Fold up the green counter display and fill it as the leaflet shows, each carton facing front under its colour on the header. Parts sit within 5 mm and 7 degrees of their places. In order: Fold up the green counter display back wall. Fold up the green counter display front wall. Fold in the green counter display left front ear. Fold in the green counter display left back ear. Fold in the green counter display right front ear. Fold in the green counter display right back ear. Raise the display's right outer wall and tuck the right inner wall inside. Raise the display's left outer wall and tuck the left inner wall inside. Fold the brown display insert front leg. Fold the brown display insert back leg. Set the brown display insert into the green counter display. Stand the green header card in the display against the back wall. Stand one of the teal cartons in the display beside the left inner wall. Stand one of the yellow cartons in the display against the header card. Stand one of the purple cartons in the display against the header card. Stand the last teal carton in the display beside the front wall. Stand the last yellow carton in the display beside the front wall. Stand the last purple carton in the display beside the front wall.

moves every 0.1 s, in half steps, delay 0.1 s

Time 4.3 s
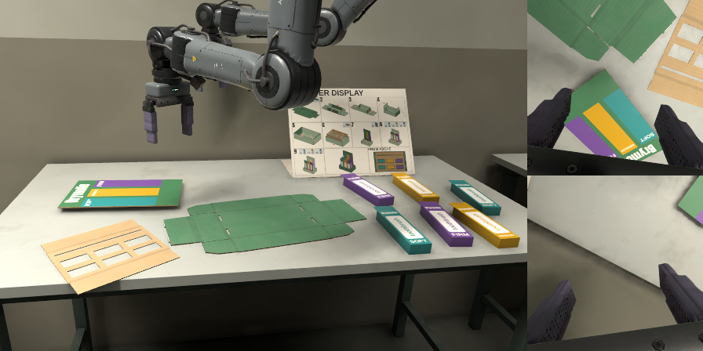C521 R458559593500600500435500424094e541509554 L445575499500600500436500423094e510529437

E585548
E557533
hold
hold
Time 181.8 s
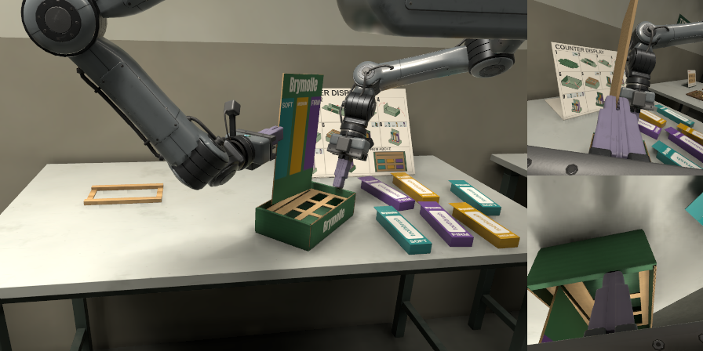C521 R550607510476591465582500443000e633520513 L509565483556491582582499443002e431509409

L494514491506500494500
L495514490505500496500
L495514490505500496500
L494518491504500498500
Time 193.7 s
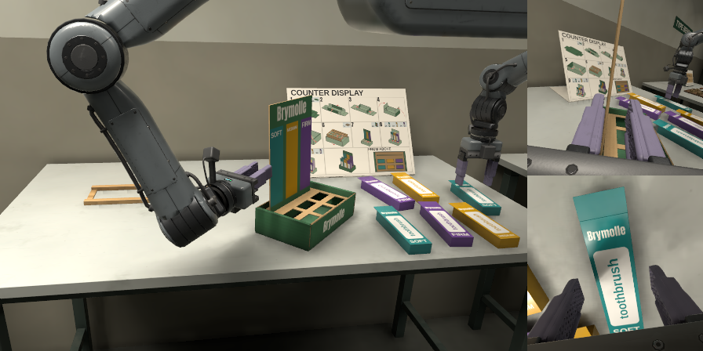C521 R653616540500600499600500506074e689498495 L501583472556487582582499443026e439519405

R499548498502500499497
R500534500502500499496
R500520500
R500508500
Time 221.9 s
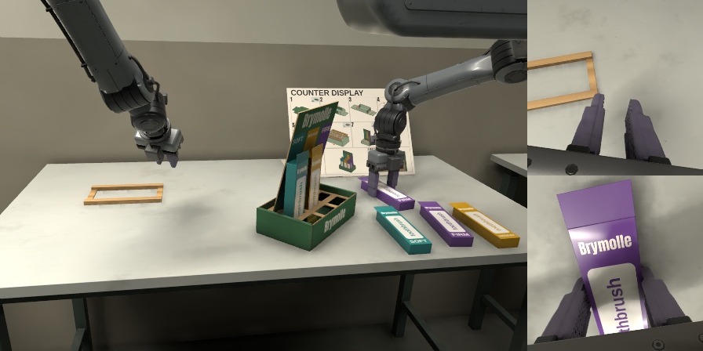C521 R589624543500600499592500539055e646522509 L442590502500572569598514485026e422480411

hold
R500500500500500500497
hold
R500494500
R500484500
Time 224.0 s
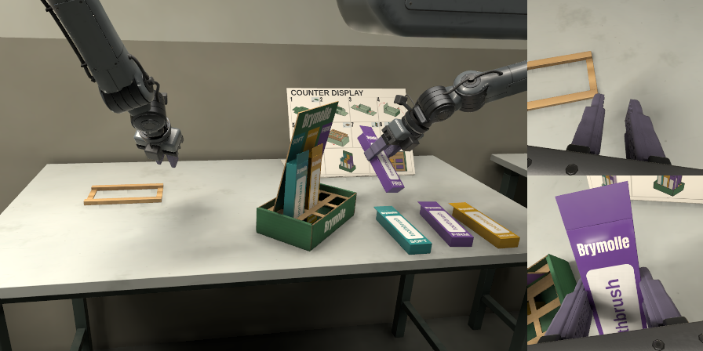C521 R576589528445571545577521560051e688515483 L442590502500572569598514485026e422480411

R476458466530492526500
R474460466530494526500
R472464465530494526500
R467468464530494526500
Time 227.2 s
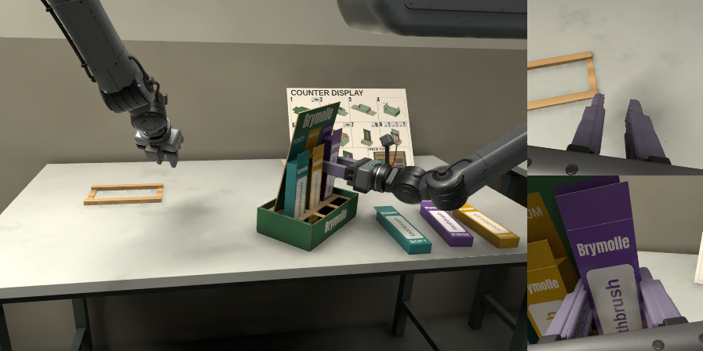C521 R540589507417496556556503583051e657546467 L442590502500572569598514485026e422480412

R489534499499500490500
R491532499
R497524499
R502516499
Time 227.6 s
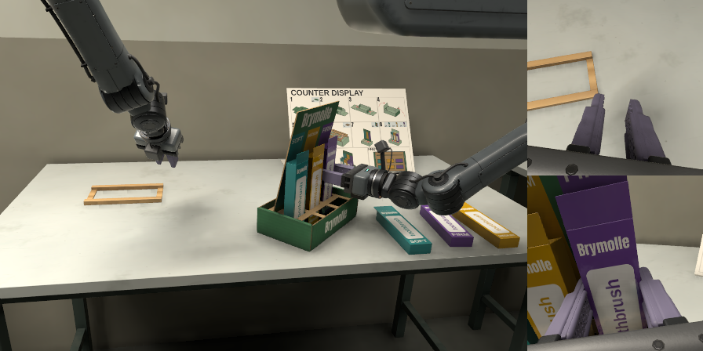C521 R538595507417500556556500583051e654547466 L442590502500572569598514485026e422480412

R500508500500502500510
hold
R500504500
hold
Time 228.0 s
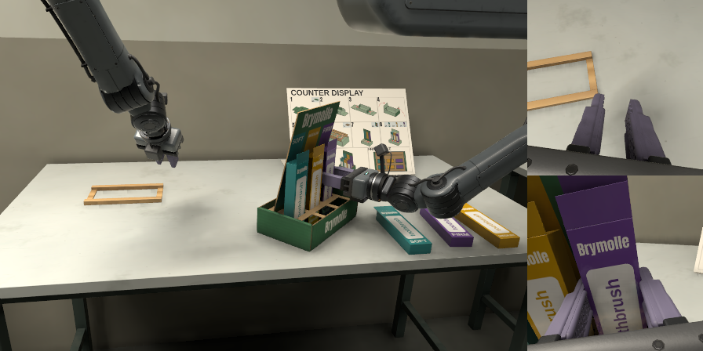C521 R538596507418500557557500582051e653548465 L442590502500572569598514485026e422480412

hold
hold
R502500499
R510500492
R522500484
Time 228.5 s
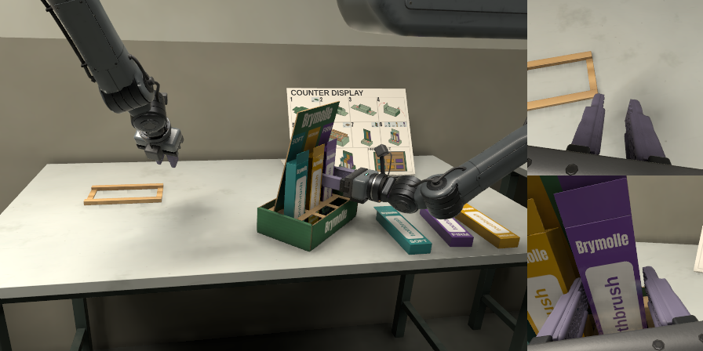C521 R539597507418500557557500582061e654548465 L442590502500572569598514485026e422480412

R539500472
R553498464
R555500463
R546500468
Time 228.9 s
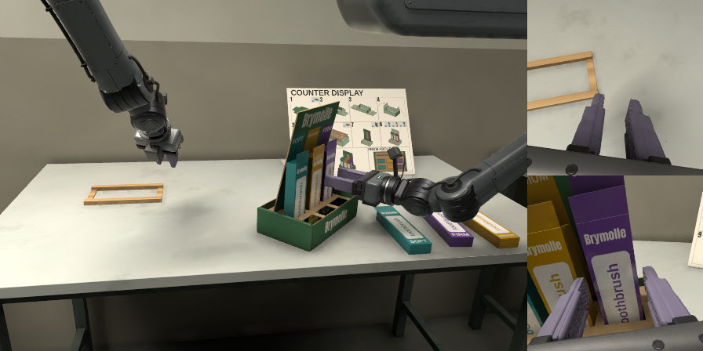C521 R548596500418501557557500582061e662545462 L442590502500572569598514485026e422480412

R526500483
R507500496
hold
hold
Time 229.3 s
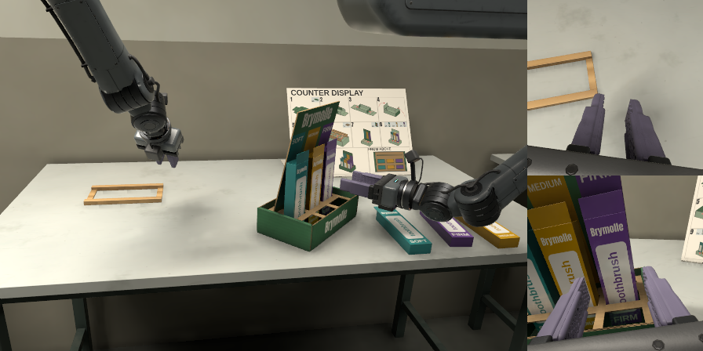C521 R553597497418500557557500582061e665544461 L442590502500572569598514485026e422480412

R513498500492500494513
R527498500482500489500
R538496500475502483500
R537496498470504480500
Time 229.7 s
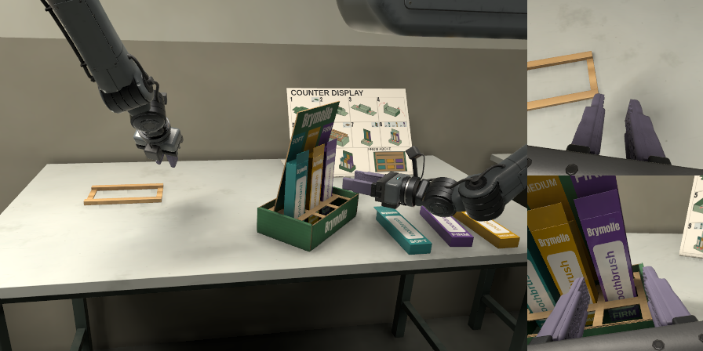C521 R557596497418510557557505582061e672539463 L442590502500572569598514485026e422480412

R535494499468504481500
R534494501468504481500
R532494502468506481500
R530494501470506480500e532462521
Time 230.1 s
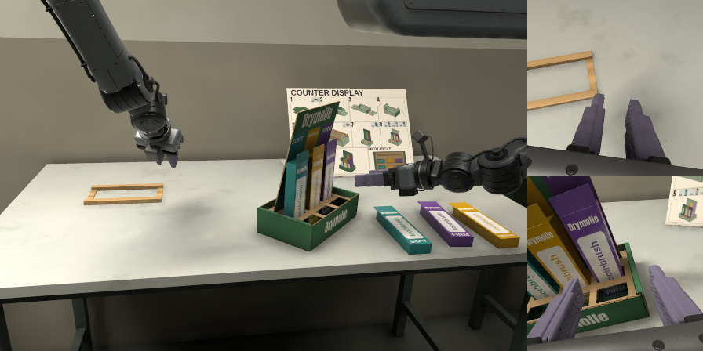C521 R565595497424536554562515577074e683530465 L442590502500572569598514485026e422480412

R525494500470506480500
R523492505470508478500
R520494504470508478500
R517494501468508481500
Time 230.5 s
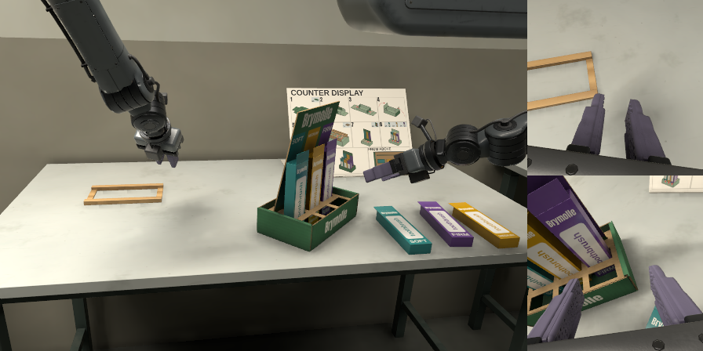C521 R570593497434559547569522569074e687523470 L442590502500572569598514485026e422480412

R515496501468510481500
R515496501470510478500
R510498499472510478500
R510500499472512478500
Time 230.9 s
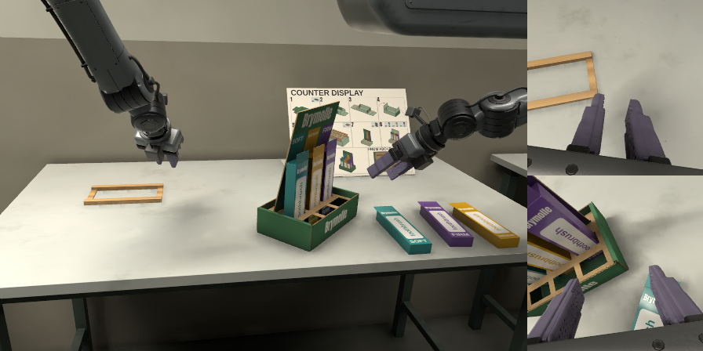C521 R574592497448578535577525558074e687520477 L442590502500572569598514485026e422480412

R510502497472512478500
R509506495474512479500e453506564
R510510492474512477500e436508576
R513516489473514475500e422520565
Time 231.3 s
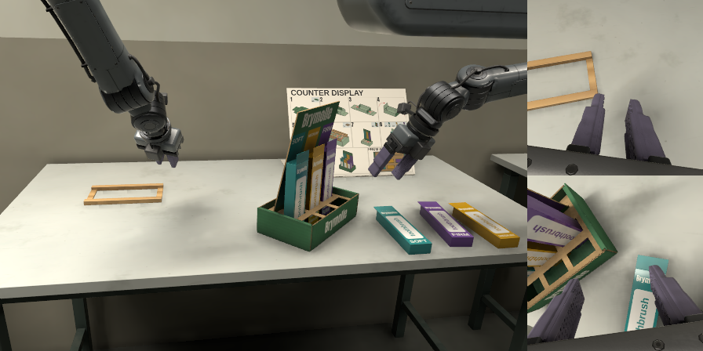C521 R576593497464590523586523546074e678521489 L442590502500572569598514485026e422480412

R516524484474516473500e417522556
R520532477474516473500e419514554
R525542469476518472500e428504549
R533554460478518471500e436500542
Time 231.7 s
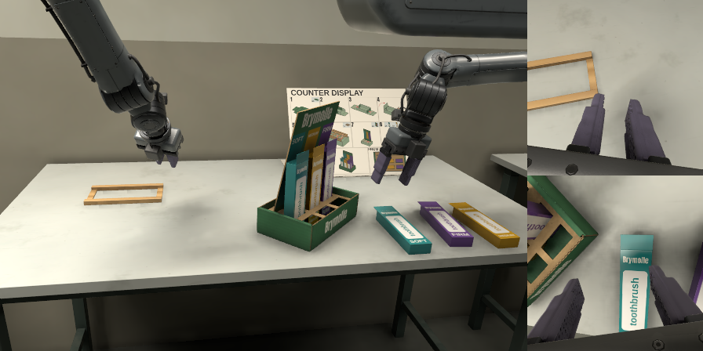C521 R580598493484598510594513531074e663523500 L442590502500572569598514485026e422480412

R531552460484514476500e453498530
R527542468490510482500e468498519
R518526479495506491500e484496509
hold
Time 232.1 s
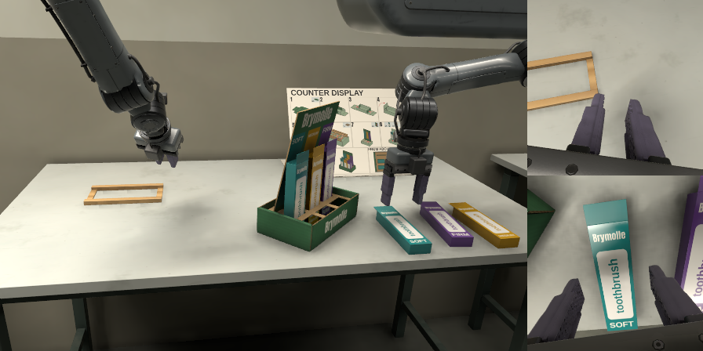C521 R586608486500600500598500521074e656523505 L442590502500572569598514485026e422480412

hold
hold
hold
hold
R491504499500504500500
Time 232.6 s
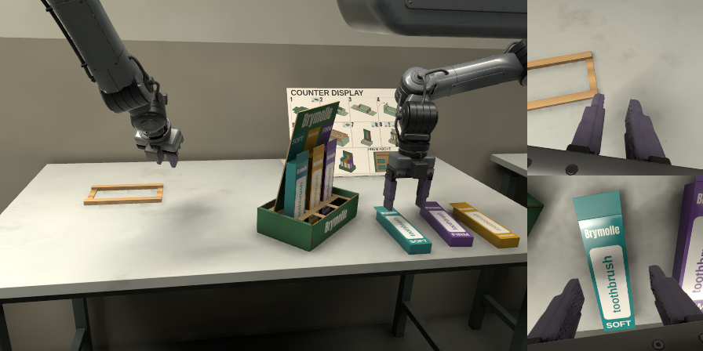C521 R586609485500600500598500521074e656523505 L442590502500572569598514485026e422480412

R484514497499508498500e479504507
R487532498e484506503
R496548499500502500500e498512492
R501554497
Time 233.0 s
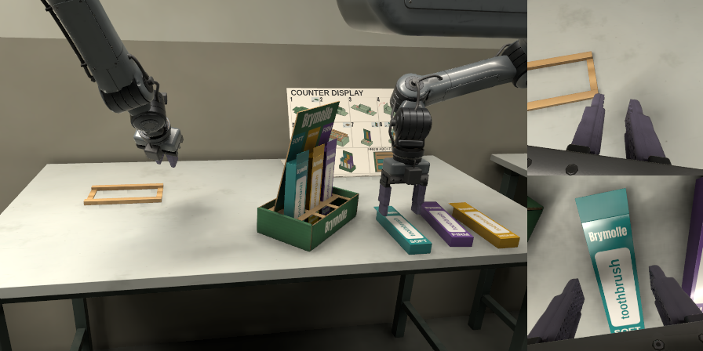C521 R584616485501600500599499517074e652525504 L442590502500572569598514485026e422480412

R502548499500500500497
R498534501501500502496
R498520501
R502510499
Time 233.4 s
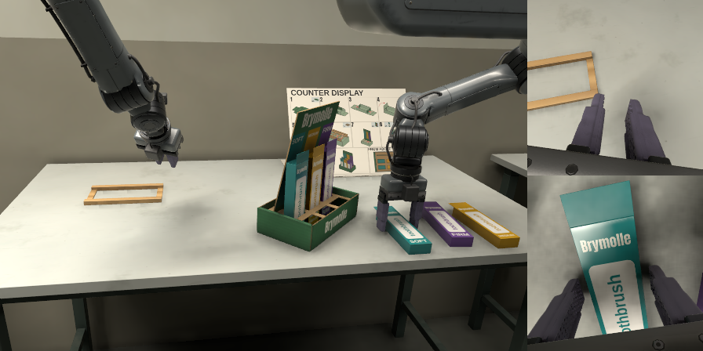C521 R584624485500600500599500517070e653527502 L442590502500572569598514485026e422480412

R502502499500500500497
R500500500
R500500500500500500497
hold
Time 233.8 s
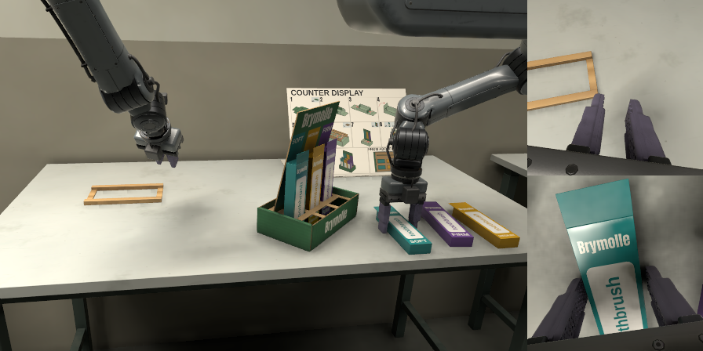C521 R584624485500600500599500517064e653527502 L442590502500572569598514485026e422480412

R500500500500500500497
hold
R500500500500500500497
hold
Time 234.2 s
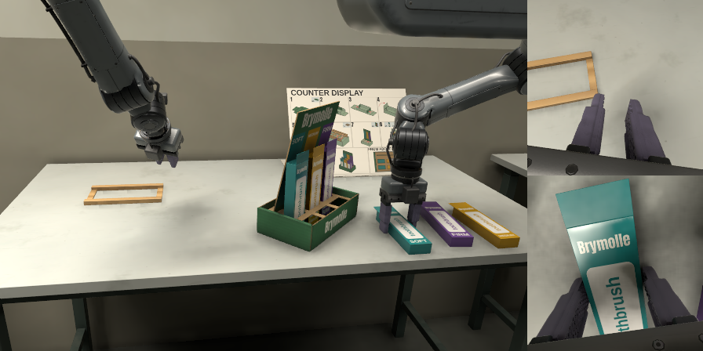C521 R584624485500600500599500517058e653527502 L442590502500572569598514485026e422480412

R500500500500500500497
hold
R500500500500500500497
hold
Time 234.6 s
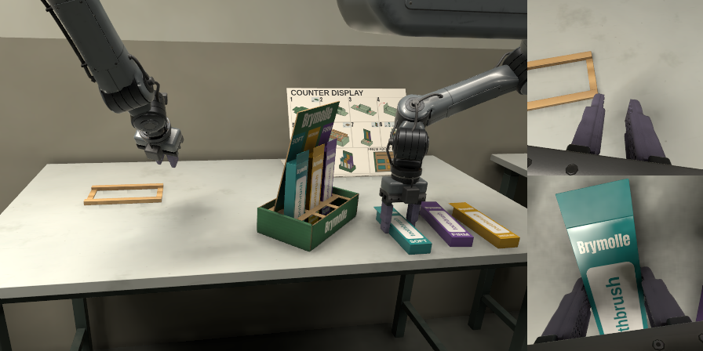C521 R584624485500600500599500517052e653527502 L442590502500572569598514485026e422480412

R500500500500500500497
hold
R500494500
R500482500
R500466500
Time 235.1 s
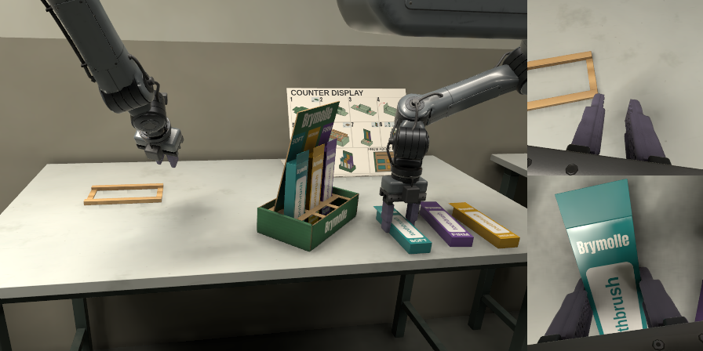C521 R584622485500600500599500517051e653527502 L442590502500572569598514485026e422480412

R498446501
R501442502501498504500
R501456502508496510500
R500470500514494517500
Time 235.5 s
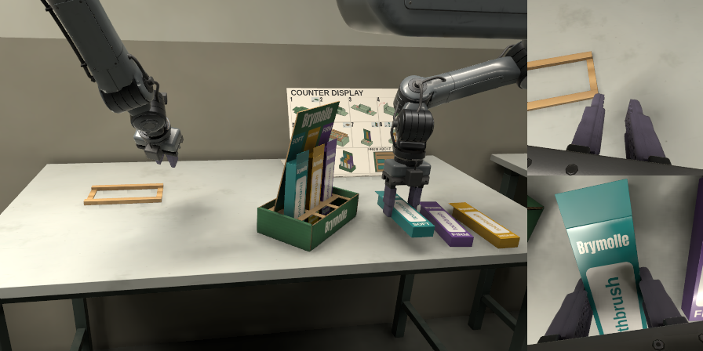C521 R584611485496600503598503518051e656523504 L442590502500572569598514485026e422480412

R496470499520490523500
R491466499523490524500
R489466497520490523500
R482468497520490523500e563476469
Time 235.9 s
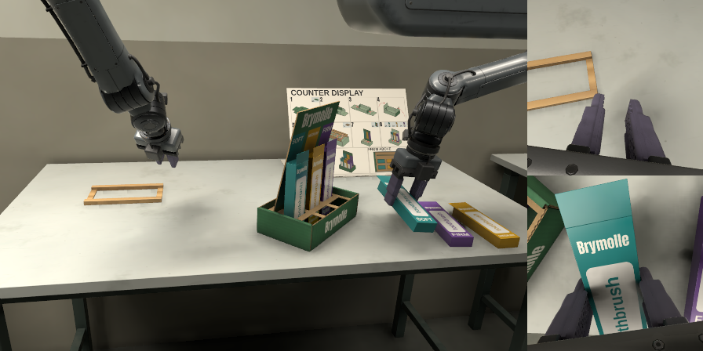C521 R582604485479596517595516527051e670518500 L442590502501572569598514485026e422480412

R480470498519492521500e548480474
R484472495518494517500
R480474498518494517500e511492496
R479474499518492517500e503510489
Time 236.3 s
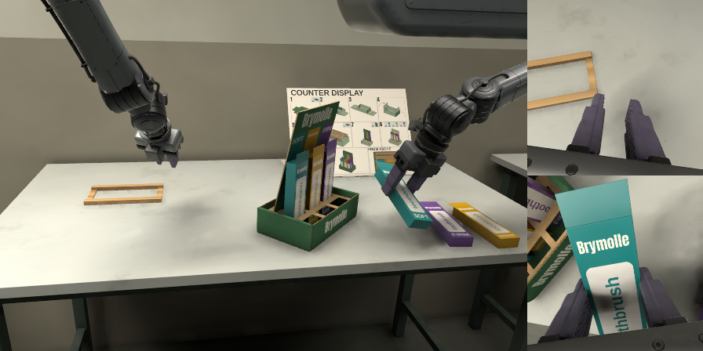C521 R578598484465590528591524535051e677515496 L442590502500572569598514485026e422480412

R477474495520492517500e496526480
R475472495522492516500e490538470
R468470493525492519500e489552453
R463466489528492522500e483558449
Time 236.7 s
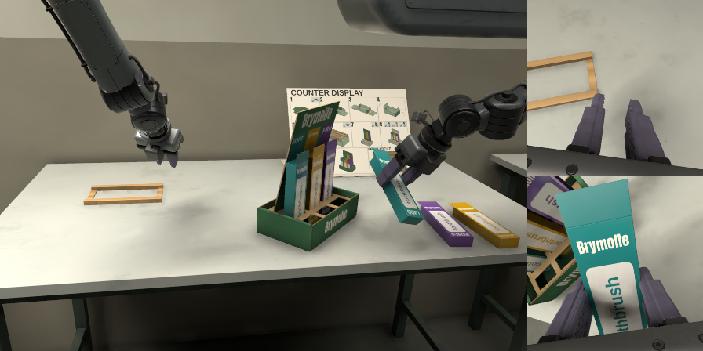C521 R573592483452579538585529545051e676523489 L442590502500572569598514485026e422480412

R458464486530492522500e475554456
R454464488532492521500e474550454
R449466487532492521500e479548448
R448468483530492522500e482544445
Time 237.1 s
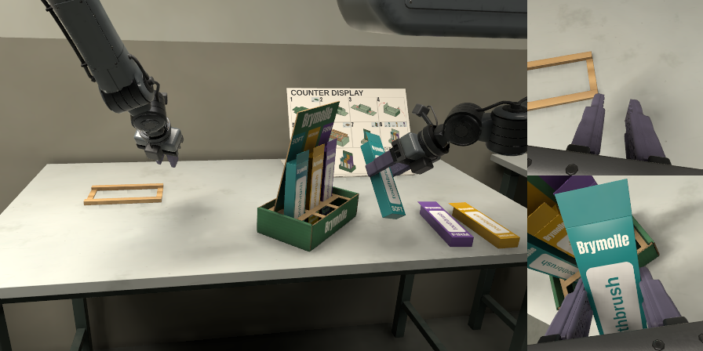C521 R563584480438560551577530557051e671534479 L442590502500572569598514485026e422480412

R448470483530492522500e481538447
R446470484532494521500e472534459
R446474484532494521500e470532459
R446478482530494520500e469528462
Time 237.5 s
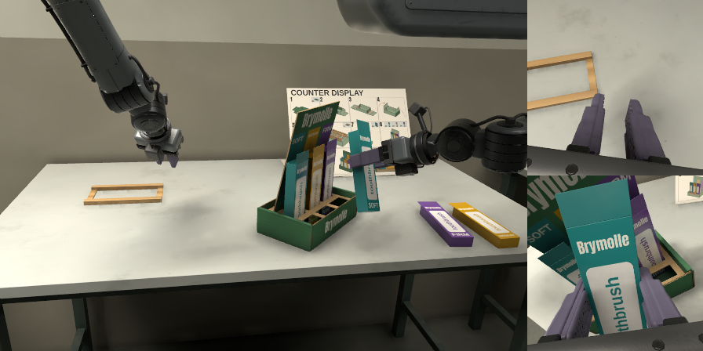C521 R551578476428536559569527568051e665542469 L442590502500572569598514485026e422480412

R448482481530494520500
R449484485532494519500
R451490486532494519500
R456496487530496522500e456524476
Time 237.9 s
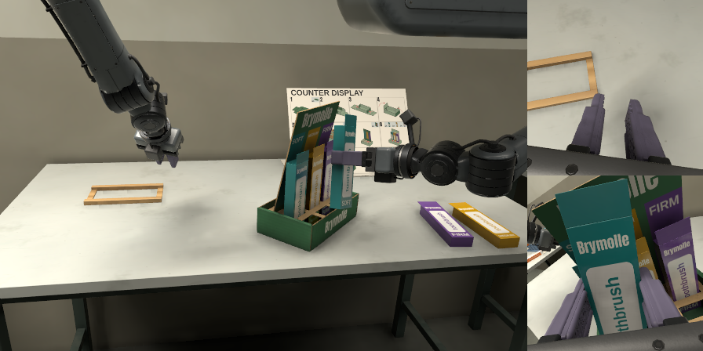C521 R540575473422511561562519576051e656547464 L442590502500572569598514485026e422480412

R461504492530496522500e462522466
R467510494528496520500
R479512499523498518500
R488512502516498511500
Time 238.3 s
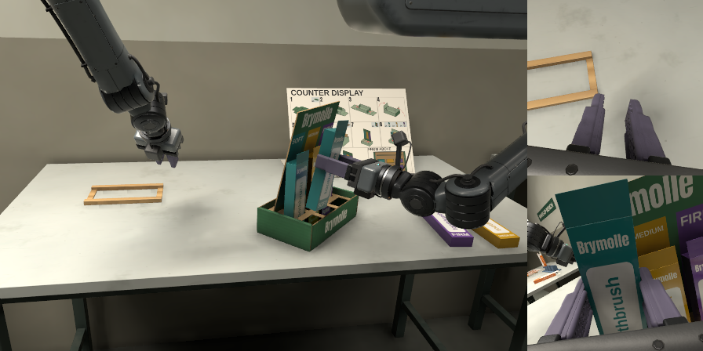C521 R533576471421485559558512581051e647551458 L442590502500572569598514485026e422480412

R496508501508500506500
R499502503503500501500
R500500500
hold
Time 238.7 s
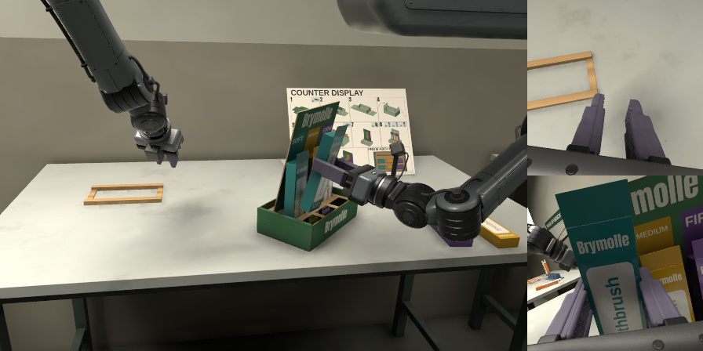C521 R532577472421481558557510581051e645552457 L442590502500572569598514485026e422480412

R500502500
R503514501
R506530500
R506532500
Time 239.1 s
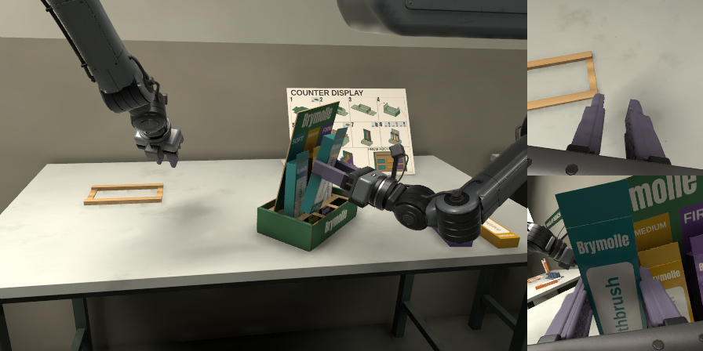C521 R533580472421481558557510581051e644552456 L442590502500572569598514485026e422480412

R502524499
R505514503
R509508503
R503510503500500494500e510498497
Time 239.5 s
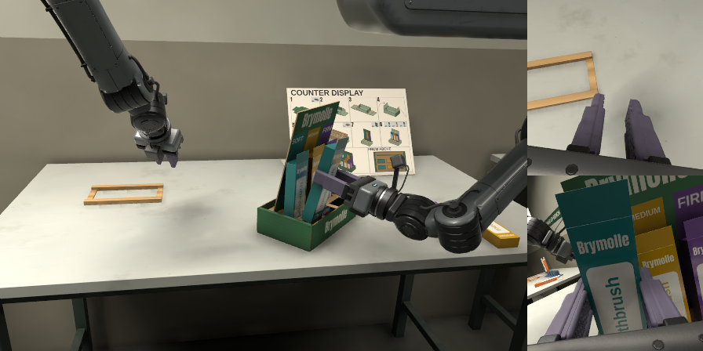C521 R534584472421481558557510581051e644552454 L442590502500572569598514485026e422480412

R489514504498500486500
R478518503498502480500
R475522502496502476500
R483514499496500482500
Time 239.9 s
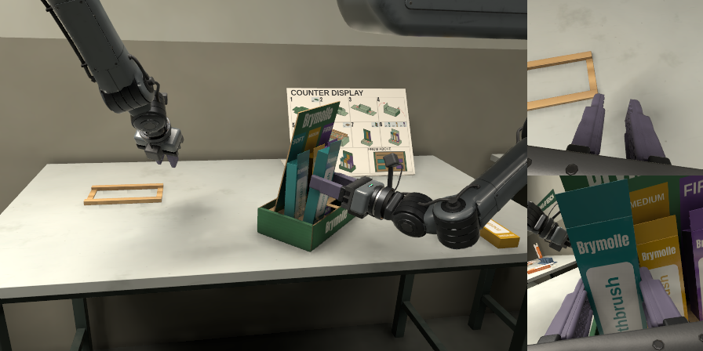C521 R530588473420494559559504581051e644552455 L442590502500572569598514485026e422480412

hold
R500500500
hold
R500502500
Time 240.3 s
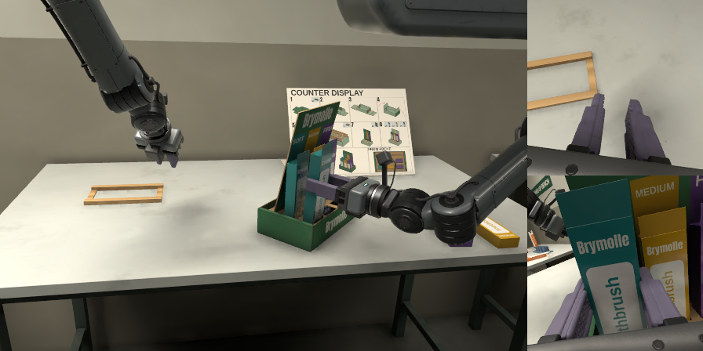C521 R530589472419497559559502581051e644552456 L442590502500572569598514485026e422480412

R496516499501500496500
R489532499499500492500
R491532499
R498524501499500498500
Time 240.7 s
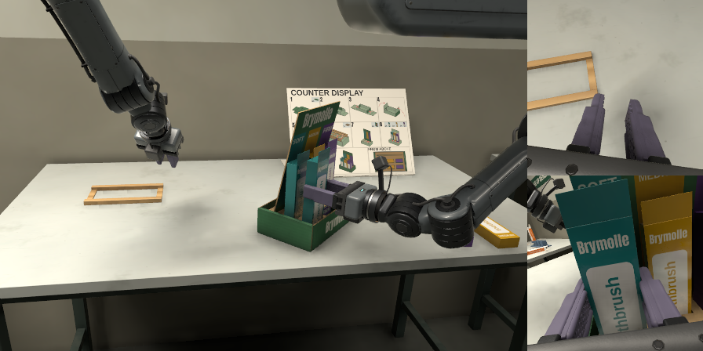C521 R528594472419499559559500581051e641553454 L442590502500572569598514485026e422480412

R500516500499500498500
R500510500499500498510
R500504500
hold
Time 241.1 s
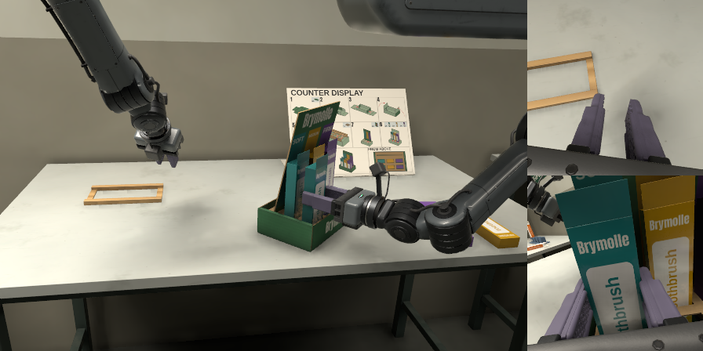C521 R528596472419500559559500581051e640553453 L442590502500572569598514485026e422480412

hold
hold
hold
R502502499
